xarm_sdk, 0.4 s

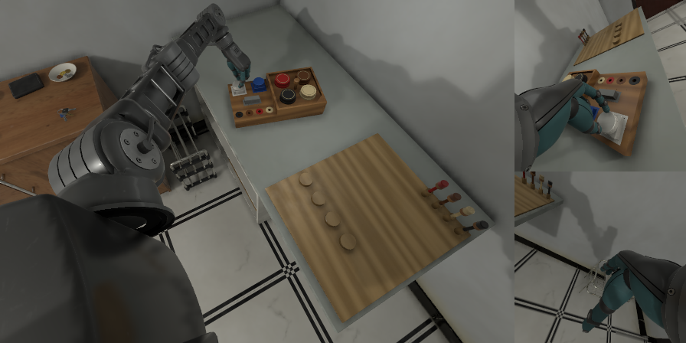R 368 -465 928, 0 0 -100, 100 0 0, 96, tips 15 -12 123, 21 106 124, 4 106 125, -13 107 122. L 335 762 843, 0 0 -100, -65 76 0, 4, tips 0 -33 124, 31 -60 124, 7 -44 69, -10 -42 62. Base. Head 72 64. Camera 179 59 1500, 14 42 -90, 95 -31 0
right.set_servo_cartesian([367.7, -465.0, 928.3, 180.0, 0.0, 90.0])
right.set_gripper_position(850)
right.move_thumb(15.0, -12.1, 123.1)
right.move_index(21.1, 105.7, 124.2)
right.move_middle(4.0, 106.4, 125.3)
right.move_ring(-12.5, 106.7, 121.6)
left.set_servo_cartesian([334.6, 762.2, 843.5, -179.9, 0.3, -139.8])
left.set_gripper_position(34)
left.move_thumb(-0.5, -33.5, 124.4)
left.move_index(31.2, -60.2, 124.5)
left.move_middle(6.6, -44.4, 69.5)
left.move_ring(-9.9, -41.6, 61.7)
base.move(0.0, 0.0, 0.0)
head.move(71.9, 64.0)

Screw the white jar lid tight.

right.set_servo_cartesian([367.5, -465.2, 928.5, 180.0, 0.0, 90.0])
right.move_thumb(14.9, -12.0, 123.1)
right.move_index(21.1, 105.6, 124.3)
right.move_middle(3.9, 106.3, 125.3)
right.move_ring(-12.6, 106.7, 121.6)
left.set_servo_cartesian([333.6, 761.4, 839.6, -180.1, 0.2, -139.8])
left.set_gripper_position(247)
left.move_thumb(7.8, -15.0, 124.3)
left.move_index(22.4, -74.4, 125.0)
left.move_middle(6.5, -44.4, 69.1)
left.move_ring(-9.9, -41.5, 60.9)
head.move(71.8, 64.0)
